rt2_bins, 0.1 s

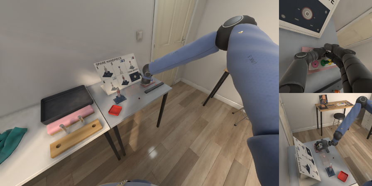R 983 15 52, 84 4 -55, 42 -69 60, 0, tips 0 -9 176, 15 4 175, -15 11 178. Base. Camera 141 4 598, 75 7 -66, 9 -100 0

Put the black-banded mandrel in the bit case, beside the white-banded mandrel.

0 128 128 126 128 128 128 255 128 128 128 128 128 128 128 128 128 128 128 128
